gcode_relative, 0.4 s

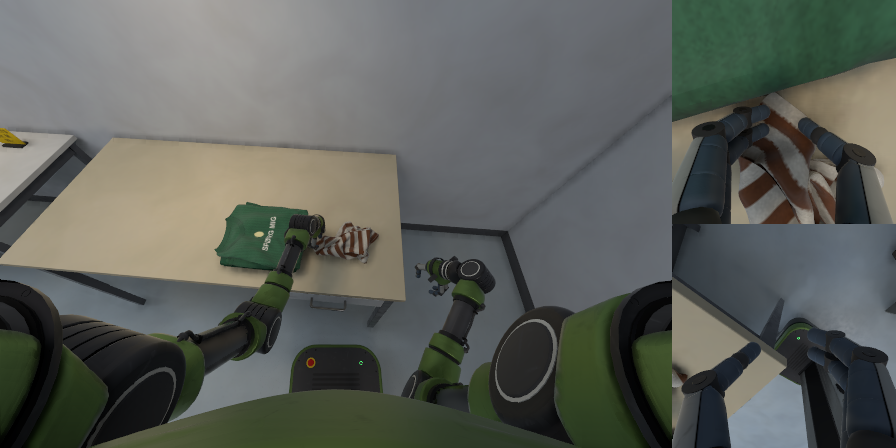R 387 -333 867, 2 4 -100, -76 -65 -4, 51, tips 0 -35 146, 12 33 147, -12 34 146. L 589 81 817, 0 0 -100, 90 -43 0, 31, tips 0 25 145, 12 -23 146, -12 -24 147. Base. Head 0 57. Camera 102 -1 1714, 54 0 -84, 0 -100 0

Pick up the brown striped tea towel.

T1 G91 G1 X0.0 Y0.0 Z0.0 A0.0 B0.0 C0.0 S51.9
T2 G91 G1 X-0.5 Y-0.5 Z-1.3 A0.0 B0.0 C0.0 S0.6
T2 M100 (thumb) 0.0 -15.1 -5.4
T2 M100 (index) 0.0 12.5 -3.3
T2 M100 (middle) 0.0 11.8 -3.3
